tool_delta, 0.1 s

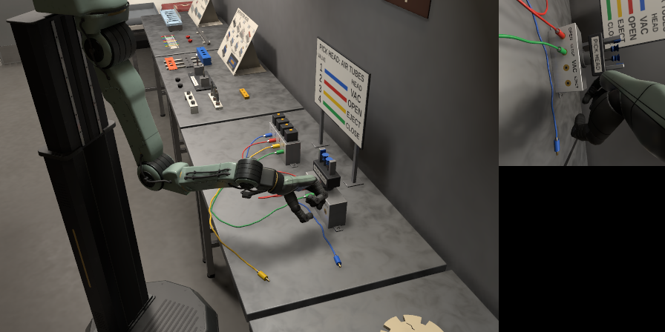R 172 880 1124, 56 75 -35, 65 -13 75, 15, tips 22 32 128, 23 80 130, 8 52 89, -14 48 80. Base. Camera 1862, -2 53 85, 100 4 0

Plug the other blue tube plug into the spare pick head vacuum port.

R483487518515496512501t500500500i500500500m500500500r500500500 B500500500
